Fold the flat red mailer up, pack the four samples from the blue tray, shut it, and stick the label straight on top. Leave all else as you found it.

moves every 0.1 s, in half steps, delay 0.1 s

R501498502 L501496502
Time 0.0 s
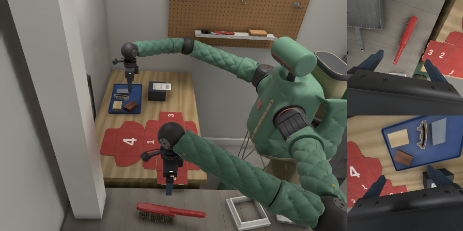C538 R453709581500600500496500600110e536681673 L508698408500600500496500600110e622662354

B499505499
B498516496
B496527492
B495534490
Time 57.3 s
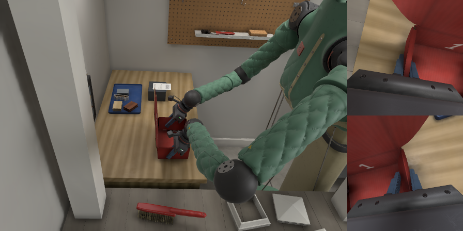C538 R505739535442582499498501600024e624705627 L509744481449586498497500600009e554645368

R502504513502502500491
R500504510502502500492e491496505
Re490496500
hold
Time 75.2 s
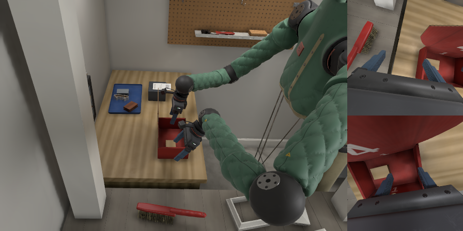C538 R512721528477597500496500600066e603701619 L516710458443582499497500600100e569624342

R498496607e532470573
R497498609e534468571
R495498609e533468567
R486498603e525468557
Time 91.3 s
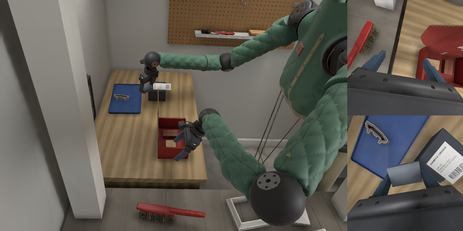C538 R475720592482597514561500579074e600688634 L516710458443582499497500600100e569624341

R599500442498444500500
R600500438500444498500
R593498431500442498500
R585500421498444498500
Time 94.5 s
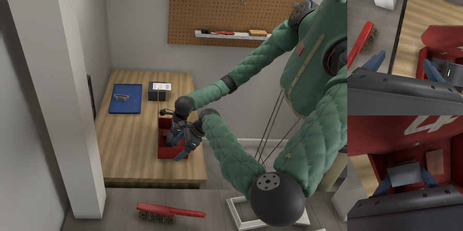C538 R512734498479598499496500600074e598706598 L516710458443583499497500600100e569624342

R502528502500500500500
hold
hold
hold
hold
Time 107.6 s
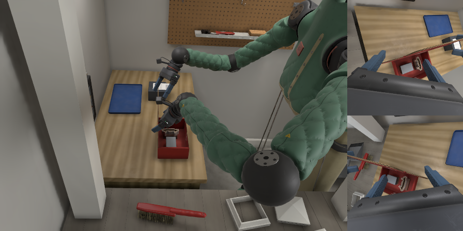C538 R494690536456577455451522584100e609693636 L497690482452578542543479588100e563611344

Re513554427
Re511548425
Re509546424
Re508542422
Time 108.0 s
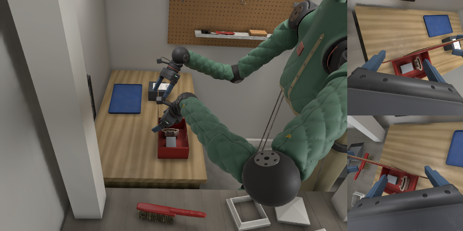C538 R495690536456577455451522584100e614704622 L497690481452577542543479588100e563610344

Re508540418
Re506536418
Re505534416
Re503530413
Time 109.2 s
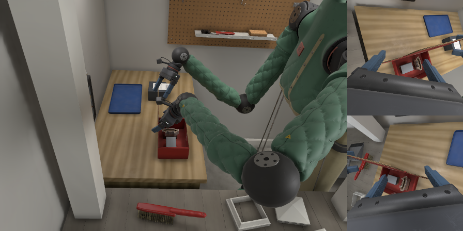C538 R494690536456577455451522584100e620722570 L497690481452577542543479588100e562611345

hold
R498534502 L498534502
R496566501500504500486 L498566502498496498486
R514552500504522501500e545516475 L518554503496476499500e488552524
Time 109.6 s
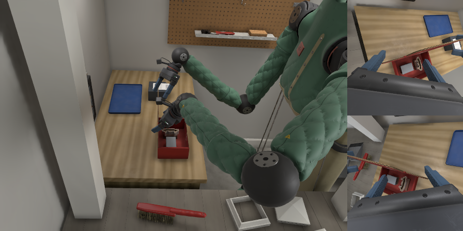C538 R494692536456578455451521585100e622722570 L497693481452577542542479588100e562612345

R536520502508542503464e559518453 L536520504491456503464
R543502499511546506500e558516449 L544502506489452504500
R533502498513540504469 L535500510487460504473
R521506494516536503500 L522504512483466503500
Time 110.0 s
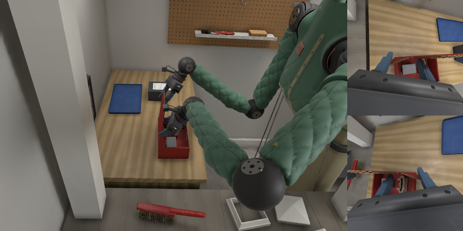C538 R499700536446579471472516595065e635726563 L502700482444579524519484597064e560622350

R516508491518530503472 L516506515482470501471
R510504492518520501500 L510504514482478501500
R507500495514514500479 L508500512486486502479
R506498503508506501500 L506498501492494501500
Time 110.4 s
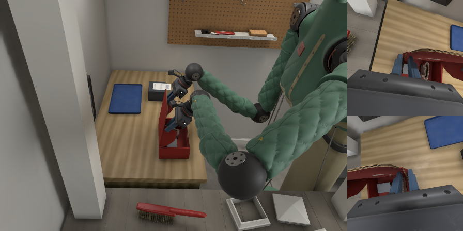C538 R503701534440580493493503600017e640727557 L505702483440580502499497600016e552628362

R506498501 L506496501
L506496501
L504496501
hold
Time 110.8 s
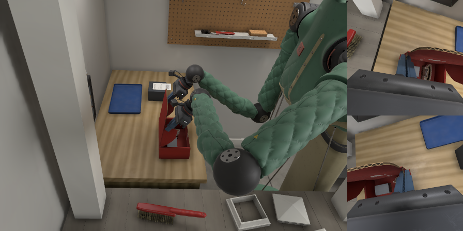C538 R503702535439580498496500600002e640727557 L506702483439580497496500600002e551628363

hold
R513502504500500512500 L514500502498500512500e499508506
R526506504499502526500 L526506503497500526500e501518508
R536512504498502536500 L536510504498498536500
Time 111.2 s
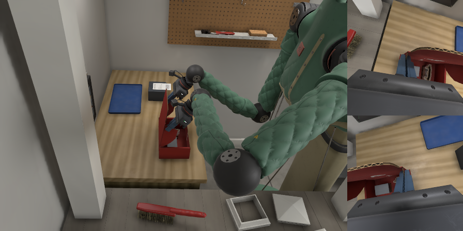C538 R503702535439579497495500600002e642727558 L506702483439579498496500600002e551629363

R538516505497500538500 L538514505497498538500
R536520504497500542500 L536518504497500540500
R534524504499500542500 L534520504497500542500e507550519
R532524504499500538500 L530522503499500538500e504544523
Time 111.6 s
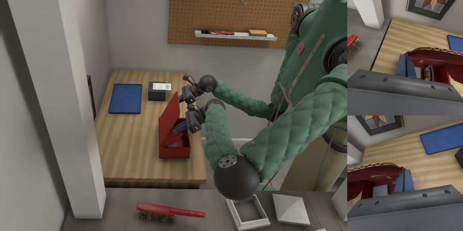C538 R511705536418557496496501600002e667729563 L514706483418557496496501600002e553638366

R528524503498500534512 L526522503498500534500e504540523
R516514503499500520500 L516512503499500520500e502524514
R508506501 L508504501
hold
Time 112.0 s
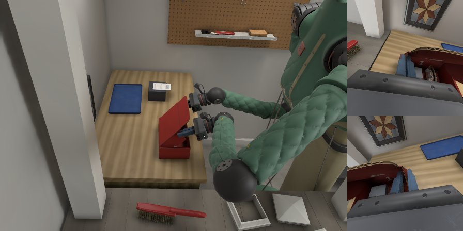C538 R516710536407536496495500600014e685727564 L519710484407536496496501600002e554646370

hold
hold
R504522503498500510500
R503548505499500518500
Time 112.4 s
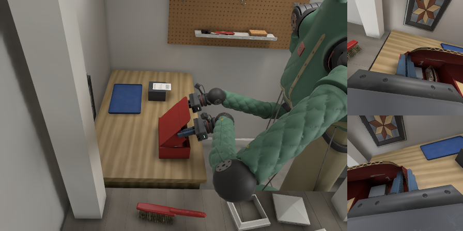C538 R516710536407536496495500600014e685727564 L519710484407536496496501600002e554646370

R505562505501498520500
R505556505501498518500
R504542503
R502524500499500504486
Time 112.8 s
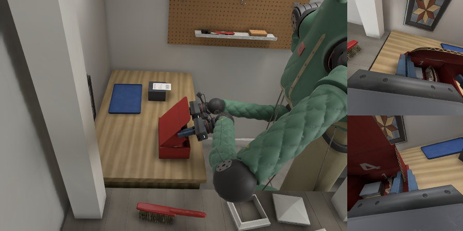C538 R517722537403524495495500600014e693726562 L519710484407536496496501600002e554646370

hold
hold
hold
L502498502500500500514
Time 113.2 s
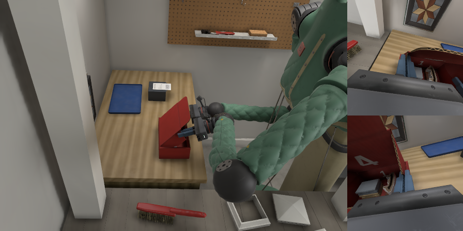C538 R517725536403522495494500600003e694725561 L519710484407536496496501600002e554646370

hold
hold
R502498502
L510496502502498502500
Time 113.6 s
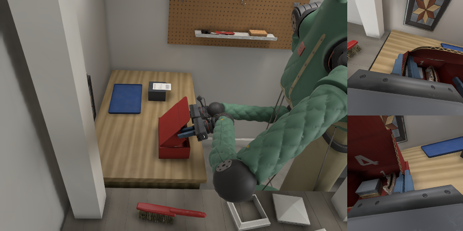C538 R517725536403522494494499600002e694725561 L519710484407536496496501600016e554646370

L546500506501498508500e506524511
L585504511498500512514e506538523
L592492518486506500500e496522526
L579474526473514481500e482492523
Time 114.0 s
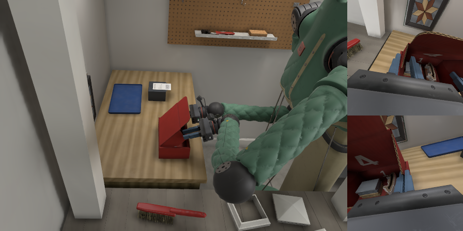C538 R517725536403522494494499600002e694725561 L528711484405532495495501600030e555650373

L563460533462520463500e467464525
L552452538455524454522e456448529
L538444541453530453500e450430532
L523436545455536456500e447416533
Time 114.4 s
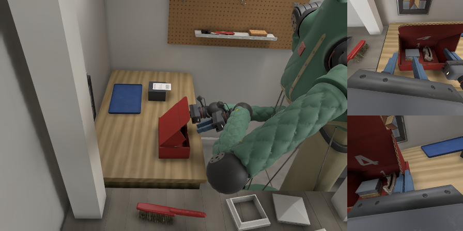C538 R517725536403522494494499600002e694725561 L542704491414552497512525596050e548645378

L506426550457542456500e448398531
L493422554459546458500e449388534
L485424552460546461500e455386535
L479430549462546463500e464392532
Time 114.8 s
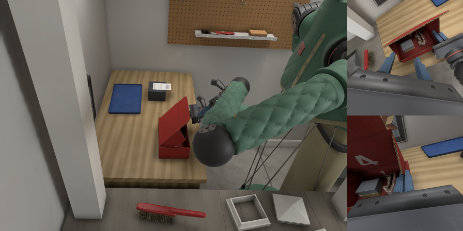C538 R517725536403522494494499600002e694725561 L544689501434576499550544574052e537625386

L454452545468550464500e479406517
L428478540474552465500e489424504
L411498531479550468500
L410510527482548473500
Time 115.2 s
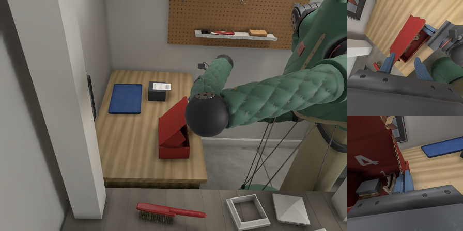C538 R517725536403522494494499600002e694725561 L534680510457590499583540538052e532604391

L439534522486540477500
L479550517489530484500
L512552510493516491500e495524517
L533544506e498528514
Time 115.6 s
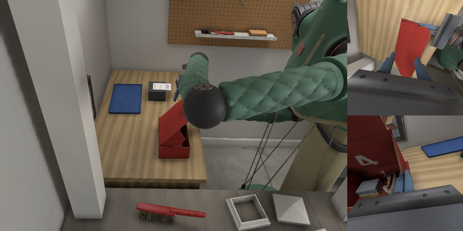C538 R517725536403522495494499600002e694725561 L521687515473596499596527507052e530602395

L534546502e500534512
L526550501e501536504
L512548500e502532502
L504548501
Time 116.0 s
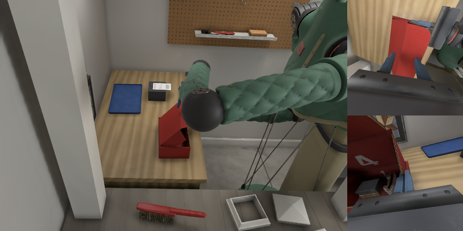C538 R517725537402521495494500600002e695725560 L526696516474597498596526505051e530607397

L494542499
L488538498
L480532499500500502500
L478530498
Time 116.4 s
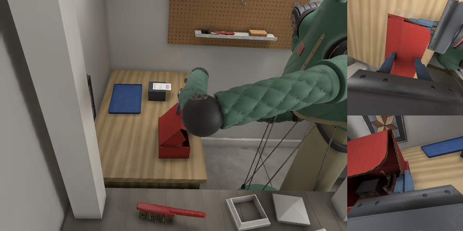C538 R517725537403522494494500600002e694725560 L525705516474597499597526505053e530612398

L484520497
hold
L498506498
hold
